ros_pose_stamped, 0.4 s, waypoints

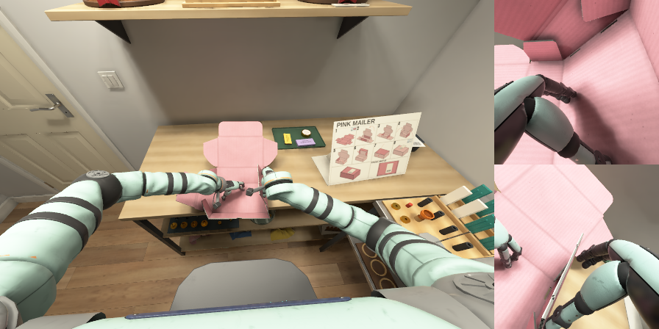R 424 -94 135, 11 6 -99, 99 -11 10, 81, tips 12 -7 104, 18 89 104, 3 90 106. L 458 32 12, 9 2 -100, -46 89 -2, 81, tips 15 11 102, 18 -89 104, 3 -91 105. Base. Head -4 49. Camera 72 -6 677, 64 -4 -77, -6 -100 0
right_pose: {position: {x: 0.4240, y: -0.0945, z: 0.1346}, orientation: {x: 0.743, y: 0.666, z: 0.062, w: 0.014}}
right_gripper: {position: 0.0806}
right_thumb: {thumb_x: 0.0122, thumb_y: -0.0074, thumb_z: 0.1041}
right_index: {index_x: 0.0181, index_y: 0.0888, index_z: 0.1037}
right_middle: {middle_x: 0.0034, middle_y: 0.0895, middle_z: 0.1056}
left_pose: {position: {x: 0.4576, y: 0.0323, z: 0.0121}, orientation: {x: -0.239, y: 0.970, z: 0.001, w: 0.047}}
left_gripper: {position: 0.0806}
left_thumb: {thumb_x: 0.0146, thumb_y: 0.0107, thumb_z: 0.1016}
left_index: {index_x: 0.0179, index_y: -0.0890, index_z: 0.1043}
left_middle: {middle_x: 0.0026, middle_y: -0.0912, middle_z: 0.1047}
base: {forward: 0.0000, left: 0.0000, turn_left: 0.000}
head: {pan: -0.062, tilt: 0.862}

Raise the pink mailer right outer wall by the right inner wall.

right_pose: {position: {x: 0.4278, y: -0.0717, z: 0.1298}, orientation: {x: 0.743, y: 0.668, z: 0.040, w: 0.023}}
right_thumb: {thumb_x: 0.0155, thumb_y: -0.0103, thumb_z: 0.1028}
right_index: {index_x: 0.0181, index_y: 0.0884, index_z: 0.1039}
right_middle: {middle_x: 0.0037, middle_y: 0.0889, middle_z: 0.1056}
left_pose: {position: {x: 0.4555, y: 0.0337, z: 0.0005}, orientation: {x: -0.236, y: 0.971, z: -0.002, w: 0.045}}
left_gripper: {position: 0.0734}
left_thumb: {thumb_x: 0.0126, thumb_y: 0.0056, thumb_z: 0.1026}
left_index: {index_x: 0.0182, index_y: -0.0890, index_z: 0.1043}
left_middle: {middle_x: 0.0076, middle_y: -0.0857, middle_z: 0.1062}
base: {forward: 0.0001, left: -0.0002, turn_left: 0.000}
head: {pan: -0.060, tilt: 0.862}
